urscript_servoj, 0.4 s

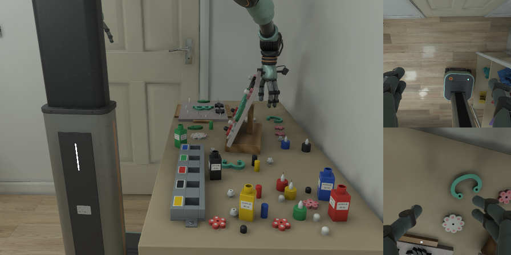R joints -24 57 72 66 -57 142, 268 -616 74, 0 0 -100, -94 -34 0, 79, tips 0 -49 146, 12 47 147, -12 47 147. L joints 35 -6 80 -6 -115 91, 578 192 286, 0 0 -100, 0 -100 0, 126, tips 0 75 145, 12 -74 147, -12 -74 147. Torso joints 930. Base. Camera -1062 -445 420, 94 9 -33, 10 -100 0
servoj([-0.4106, 0.9988, 1.2489, 1.1469, -1.0013, 2.4743]) # right
rq_move(96) # right
set_thumb([0.000, -0.049, 0.146]) # right
set_index([0.012, 0.047, 0.147]) # right
set_middle([-0.012, 0.047, 0.147]) # right
servoj([0.6124, -0.1131, 1.3905, -0.1020, -2.0040, 1.5936]) # left
rq_move(0) # left
set_thumb([0.000, 0.075, 0.145]) # left
set_index([0.012, -0.074, 0.147]) # left
set_middle([-0.012, -0.074, 0.147]) # left
set_torso([0.930])
set_base([0.000, 0.000, 0.0000])

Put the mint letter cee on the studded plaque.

servoj([-0.4059, 0.9964, 1.2417, 1.1474, -1.0022, 2.4687]) # right
rq_move(95) # right
set_index([0.012, 0.048, 0.147]) # right
set_middle([-0.012, 0.048, 0.147]) # right
servoj([0.6134, -0.1178, 1.3891, -0.1055, -2.0035, 1.5946]) # left
